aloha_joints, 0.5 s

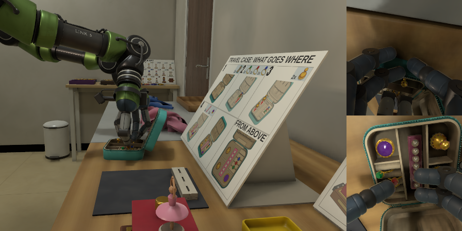R joints -37 20 58 -31 -100 -56, 479 14 834, -1 3 -100, -6 100 3, 20, tips 0 -19 130, 12 19 131, -12 18 130. L joints -8 -8 89 8 -39 -151, 469 97 826, 2 -44 -90, 96 25 -10, 6, tips 0 12 145, 12 -18 147, -12 -5 144. Torso joints 762. Base. Camera 633 -632 1040, -6 98 -20, 100 7 3
[-0.139, -0.141, 1.547, 0.138, -0.689, -2.641, 0.05, 0.000, 0.012, 0.145, 0.012, -0.018, 0.147, -0.012, -0.005, 0.144, -0.646, 0.356, 1.012, -0.548, -1.752, -0.978, 0.16, 0.000, -0.019, 0.130, 0.012, 0.019, 0.131, -0.012, 0.018, 0.130, 0.762, 0.000, 0.000, 0.000]

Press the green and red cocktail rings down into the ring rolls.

[-0.139, -0.140, 1.546, 0.137, -0.689, -2.641, 0.04, 0.000, 0.012, 0.145, 0.012, -0.018, 0.147, -0.012, -0.004, 0.144, -0.632, 0.303, 1.098, -0.556, -1.772, -1.006, 0.15, 0.000, -0.018, 0.130, 0.012, 0.019, 0.130, -0.012, 0.018, 0.130, 0.762, 0.000, 0.000, 0.000]
